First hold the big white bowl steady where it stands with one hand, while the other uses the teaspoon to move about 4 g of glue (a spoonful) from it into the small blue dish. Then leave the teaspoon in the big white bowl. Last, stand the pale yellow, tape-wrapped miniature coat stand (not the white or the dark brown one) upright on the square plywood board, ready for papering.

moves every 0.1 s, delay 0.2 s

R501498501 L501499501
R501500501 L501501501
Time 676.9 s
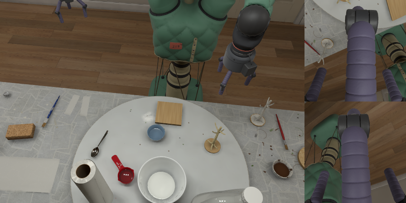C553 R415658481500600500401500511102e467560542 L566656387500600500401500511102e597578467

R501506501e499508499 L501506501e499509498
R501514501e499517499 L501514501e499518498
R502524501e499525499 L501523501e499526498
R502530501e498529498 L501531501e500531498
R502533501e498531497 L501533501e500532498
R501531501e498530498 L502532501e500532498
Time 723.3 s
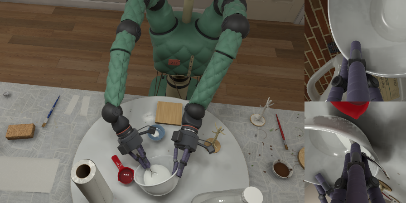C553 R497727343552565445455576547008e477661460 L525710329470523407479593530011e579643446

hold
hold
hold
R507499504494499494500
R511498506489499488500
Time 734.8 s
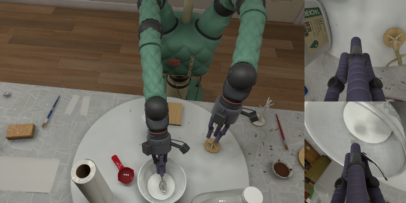C553 R510716331508583444488557582008e499656454 L556686355485596476460517590022e589625454

R499514503500500500511 L526507539517498490500
R500508503 L518509528512499493500
L511510518508500495500
L505508509
R500499503
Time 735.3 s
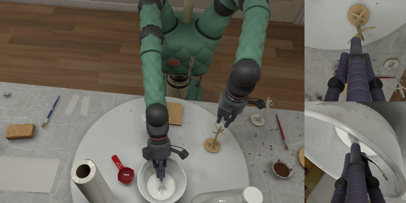C553 R510724331508583444489556582009e500662452 L567689370499600498459502591022e591622456

hold
hold
hold
hold
hold
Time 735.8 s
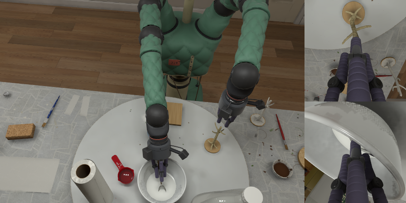C553 R510724331508583444489556582019e500662452 L568691371501600501460500592022e591623456

R500496502
R500491501
R500484501
R500473502
R500461506
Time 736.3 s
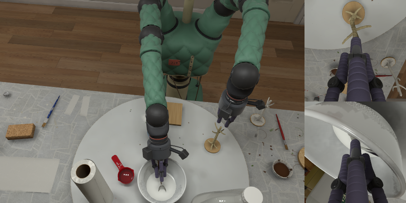C553 R510723331508583444489556582019e500662452 L568691371501600501460500592022e591623455

R499449510
R498441515
R498444517
R498454515
R499470511
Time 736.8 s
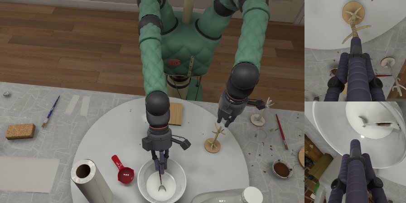C553 R510706333508583444489556582019e499651455 L568691371501600501460500592022e591623455

R499484507
R499492503500500500500
R500496502
hold
R500498502
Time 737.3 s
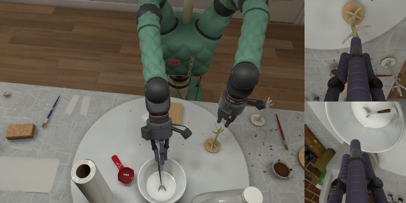C553 R510697336508583444489556582019e498642458 L568691371501600501460500592022e591623455

hold
hold
R499498502
L499499502
R499498502
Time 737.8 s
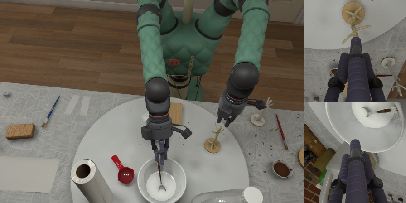C553 R510697336508583444489556582019e498642458 L568691371501600501460500592022e591623455

hold
hold
R499498503
R496496507501500500500 L500502501
R492493512502500501500 L500507501
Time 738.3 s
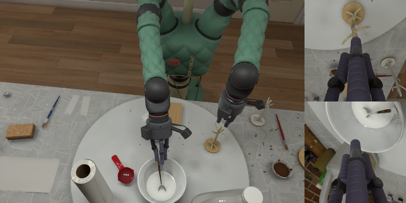C553 R510696336508583444489556582019e498642458 L567691371501600501460500592022e591623456

R486488522504500501500 L501515501500500501500
R480484531506500501500 L501521501
R472479541508500501500 L501524501499500501500
R467476549509500501500 L500523502499500501485
R462476552510500501500 L500517502
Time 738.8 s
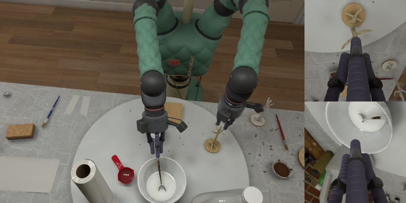C553 R505693343507585448488553584019e494636462 L568696371500600501460499592022e592624455

R459477553510500501500 L500510501
R455481551509500501500
R452485548508500501500 L500502501
R448489546508500501500
R446491543507500501500
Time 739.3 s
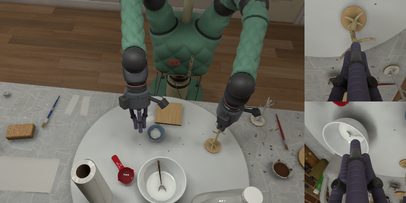C553 R489685363505591458487542590019e484621475 L568701371499600500460500591007e593626454

R444493543507500501500 L500501502500500500497
R444493542506500501500
R444493542506500501500 L500496502
R444492542506500501500 L500489502
R444492542506500501500 L501478501
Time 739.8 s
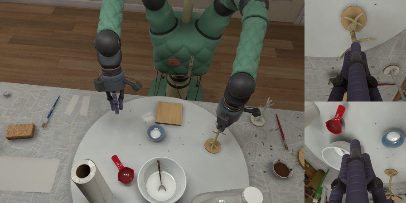C553 R467682380504594466487534593019e474613486 L568701371499600500460500591007e593626454

R445492542505500501500 L501468501
R449493539505500501500 L501467501
R456494535504500500500 L500472501
R466495526504500500500 L500482501
R476496519
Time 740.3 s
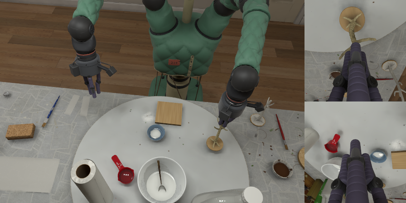C553 R445680396503596472487528595019e465609497 L568693371499600500460500591006e592624455

R486497511
hold
hold
hold
hold
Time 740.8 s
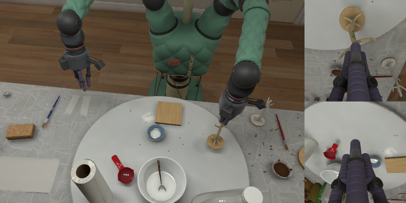C553 R437679402504597475487525596019e462608500 L567690371499600500460500591006e592623456

hold
hold
R502498501 L502498501
R503498500
hold
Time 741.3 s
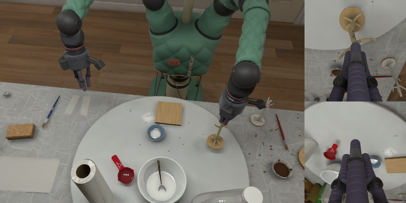C553 R437679402504597475487525596019e462608500 L567690371499600500460500591006e592623456

L502499502
R501498501
hold
hold
L497498504
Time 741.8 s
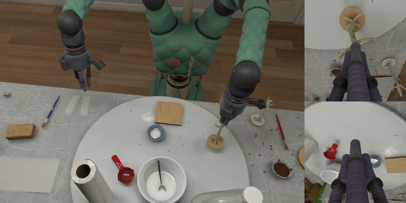C553 R437679401503597475487525596019e462608500 L568690371499600500460500591006e592623456

L492498509
L483498517
L475498524
L467498531501500500500
L461498536
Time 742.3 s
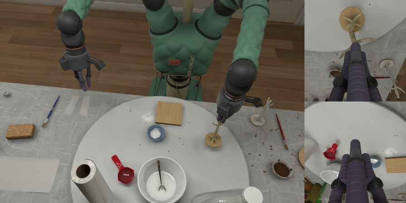C553 R437679401503597475487525596019e462608500 L565690374499600500460500591006e592621457

L458498539
L457498541501500501500
L456498542
L456498542502500501500
L456498542
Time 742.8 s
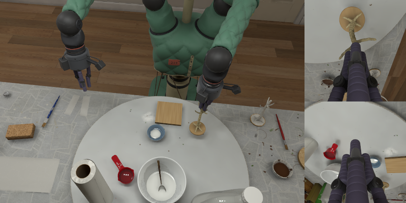C553 R437679402504597475487525596019e462608500 L549690388499600501460499591006e588613464

L457498541
L459499539501500501500
L462502537
L468506530
L476511523501500501500
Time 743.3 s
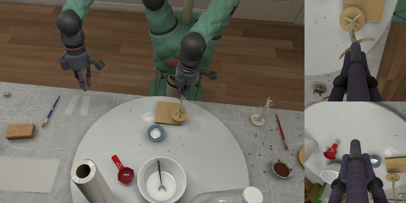C553 R437679402504597475487525596019e462608500 L531690404499600502460497591006e582608472

L485515515
L493517509
L497514504
L500511502
hold
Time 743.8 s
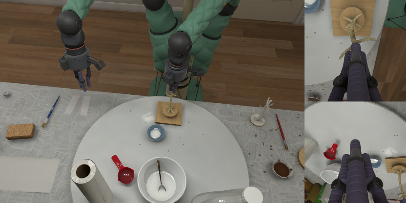C553 R437679402504597475487525596019e462608500 L523695411498600503459496591006e578608474

hold
hold
hold
L501499501
L501501501
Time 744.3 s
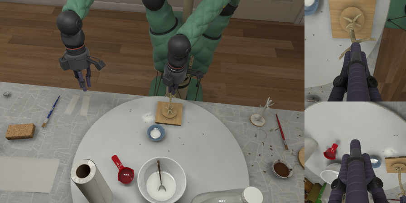C553 R437679402504597475487525596019e462608500 L522698412498600503460496591006e578609473

L501503501
L501504501
L501505501500501501500
L501498501500500500500
L501498502500500500500
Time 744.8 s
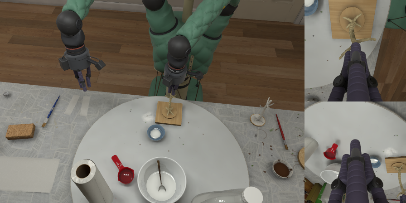C553 R437679402504597475487525596019e462608500 L522699412498600503460496591006e577609473

hold
hold
hold
hold
L501499501500500500520
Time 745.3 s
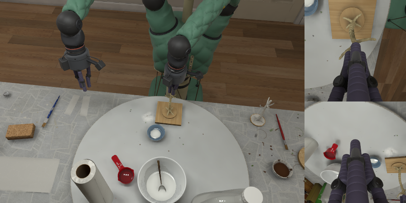C553 R437679402504597475487525596019e462608500 L522698412498600503460496591006e577609473

hold
hold
hold
hold
hold
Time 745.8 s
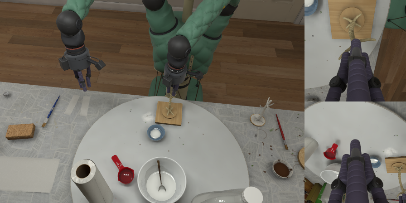C553 R437679402504597475487525596019e462608500 L522699412498600503460496591024e577609473

hold
hold
hold
L501498501500501501500
hold
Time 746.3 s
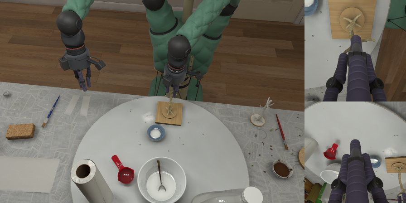C553 R437679402504597475487525596019e462608500 L522699412498600503460496591026e577609473

hold
hold
L501497500
L501494500
L501487501
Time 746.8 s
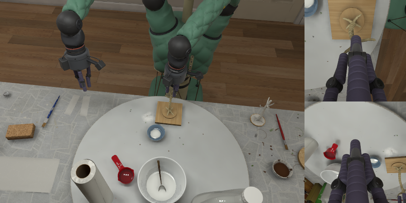C553 R437679402504597475487525596019e462608500 L522699412497600504460496592026e578609473

L502481501
L503473502
L505469503
L512467508
L522467514
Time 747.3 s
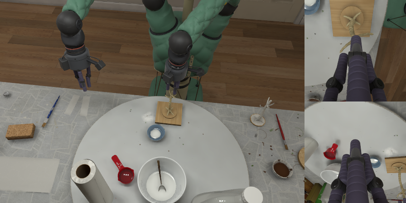C553 R437679402504597475487525596019e462608500 L523693412497600504460496592026e578607474

L535469522
L545470528
L550472532
L550474531
L542479526
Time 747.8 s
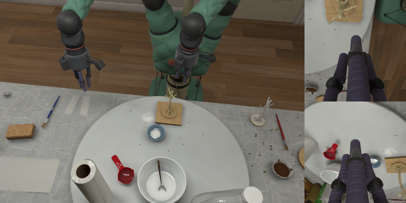C553 R437679402504597475487525596019e462608500 L534681419497600503460496592026e587600482

L531484520
L518490512
L509495507
hold
hold
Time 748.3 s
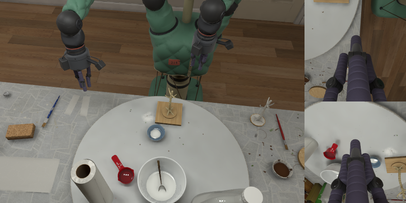C553 R437679402504597475487525596019e462608499 L547674427497600503460496592026e599593494

hold
hold
hold
hold
hold
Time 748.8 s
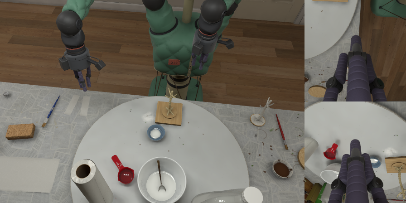C553 R437679402504597475487525596019e462608500 L547674427497600504460496592026e600593494

hold
hold
hold
hold
hold
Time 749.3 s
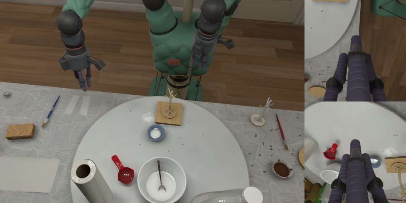C553 R437679402504597475487525596019e462608500 L547674427497600504460496592026e600593494

hold
hold
hold
hold
hold
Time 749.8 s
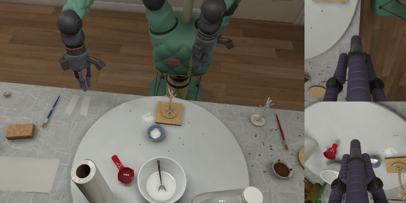C553 R437679402504597475487525596019e462608500 L547674427497600504460496592026e600593494

done
